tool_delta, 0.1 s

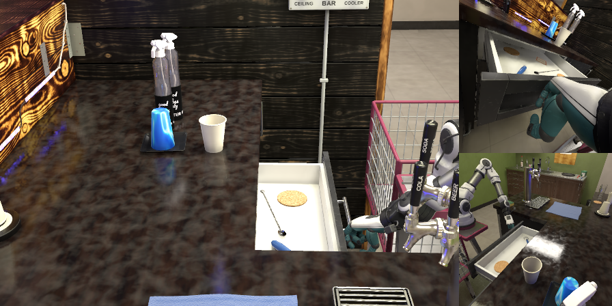R 323 963 1296, -18 98 -2, -67 -11 74, 8, tips 17 30 106, 18 63 107, 6 43 74, -10 40 65. Camera 1006, -1 45 89, 100 3 0

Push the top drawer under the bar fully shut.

R515518508500500495501t500499500i500501500m500500500r500500500
